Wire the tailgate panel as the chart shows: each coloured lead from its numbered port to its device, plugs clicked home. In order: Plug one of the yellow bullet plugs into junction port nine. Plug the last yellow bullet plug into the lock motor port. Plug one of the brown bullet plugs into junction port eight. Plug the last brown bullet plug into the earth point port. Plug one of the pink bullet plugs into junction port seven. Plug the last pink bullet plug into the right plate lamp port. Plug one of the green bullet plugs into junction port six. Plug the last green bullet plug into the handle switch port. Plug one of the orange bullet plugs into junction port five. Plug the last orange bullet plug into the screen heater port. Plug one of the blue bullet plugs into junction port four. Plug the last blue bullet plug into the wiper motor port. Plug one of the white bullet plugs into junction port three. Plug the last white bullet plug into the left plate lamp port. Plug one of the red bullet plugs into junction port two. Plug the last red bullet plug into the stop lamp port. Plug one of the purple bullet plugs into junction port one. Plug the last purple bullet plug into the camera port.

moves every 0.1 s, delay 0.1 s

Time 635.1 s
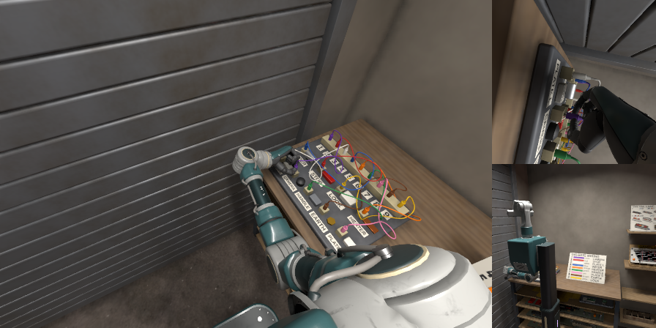C552 R552656367583548470539489591001t516535606i519557608m507545562r490543555l478541551e531633281 E475552

R500506497502500502500e510501500
R500508497e507501500
R500509498e504500500
R500509498
R500508497
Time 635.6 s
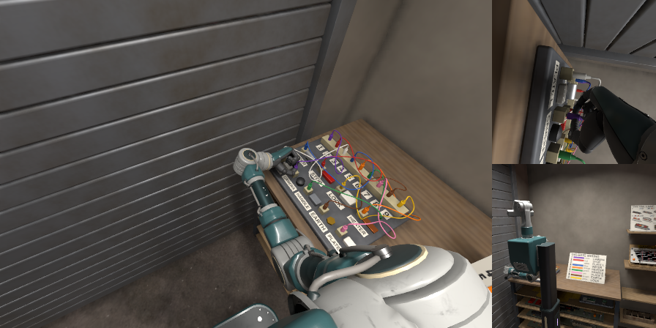C552 R553658367582550471540488591000t514536605i519557608m507545562r490543555l478541551e533633282 E475552

R499505497t506516491
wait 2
R500504498500500500500t503508496i501491495
R500502498t499500500i500499500
R500500498t500499500i500501500
R500498498t500498500i500502500
